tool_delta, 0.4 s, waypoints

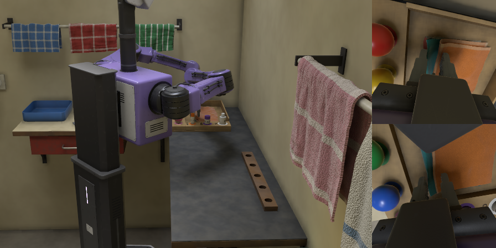R 52 684 2029, 4 97 23, 100 -5 4, 26. L 43 684 2213, 4 97 23, 100 -5 5, 26. Base. Camera 735, 0 34 94, 100 -1 0

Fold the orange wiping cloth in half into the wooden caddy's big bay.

R469545415505502501500 L474544415506502503500 B500500500
